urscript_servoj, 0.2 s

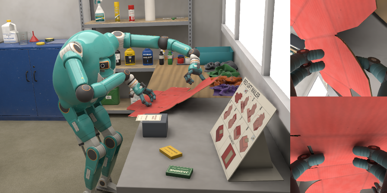R joints 63 49 -55 128 -158 80 165, 497 -71 812, 64 23 -73, -20 97 13, 46, tips 0 -32 129, 12 31 130, -12 31 130. L joints 93 55 -71 66 -55 44 67, 696 109 892, 32 -70 -64, 66 65 -38, 48, tips 0 34 131, 12 -31 130, -12 -31 131. Torso joints 416. Base. Camera 1409 -1762 1463, -47 83 -30, 88 48 -4
servoj([1.0921, 0.8533, -0.9673, 2.2335, -2.7595, 1.3895, 2.8721]) # right
rq_move(162) # right
set_thumb([0.000, -0.032, 0.129]) # right
set_index([0.012, 0.031, 0.130]) # right
set_middle([-0.012, 0.031, 0.130]) # right
servoj([1.6167, 0.9625, -1.2333, 1.1498, -0.9537, 0.7757, 1.1658]) # left
rq_move(159) # left
set_thumb([0.000, 0.034, 0.131]) # left
set_index([0.012, -0.031, 0.130]) # left
set_middle([-0.012, -0.031, 0.131]) # left
set_torso([0.416])
set_base([0.000, 0.000, 0.0000])

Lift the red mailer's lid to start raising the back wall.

servoj([1.0863, 0.8458, -0.9805, 2.2189, -2.7707, 1.3857, 2.8710]) # right
rq_move(161) # right
set_thumb([0.000, -0.031, 0.131]) # right
set_index([0.012, 0.032, 0.134]) # right
set_middle([-0.012, 0.032, 0.130]) # right
servoj([1.5563, 1.0336, -1.1681, 1.2789, -0.9501, 0.7275, 1.0272]) # left
rq_move(164) # left
set_thumb([0.000, 0.031, 0.130]) # left
